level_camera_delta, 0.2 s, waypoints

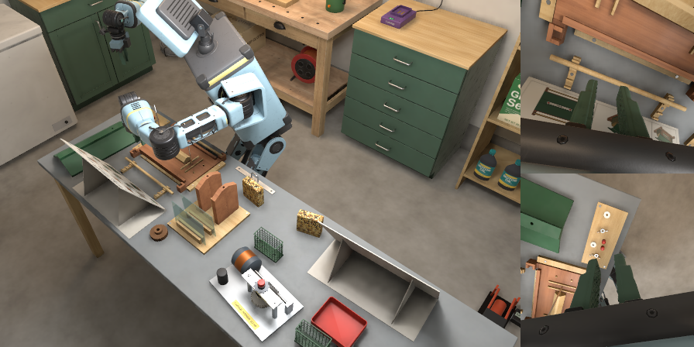R -669 1123 1856, 0 100 0, 18 0 98, 19. L -556 1280 1459, 0 100 -1, 85 0 -53, 25. Base. Camera 1440, -2 72 70, 100 3 0

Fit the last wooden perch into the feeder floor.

L488512498500482500500 B500500500
